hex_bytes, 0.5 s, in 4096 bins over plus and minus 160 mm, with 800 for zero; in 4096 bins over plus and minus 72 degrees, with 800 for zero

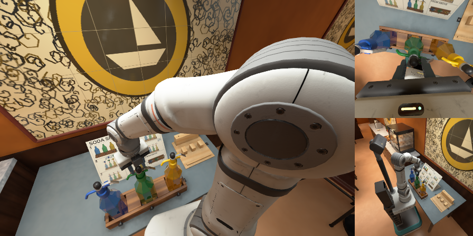R -162 500 274, 0 100 1, 77 0 64, 38. Base. Camera 1578, 0 65 76, 100 0 0

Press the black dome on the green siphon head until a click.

7FE80946D800800800218800800800
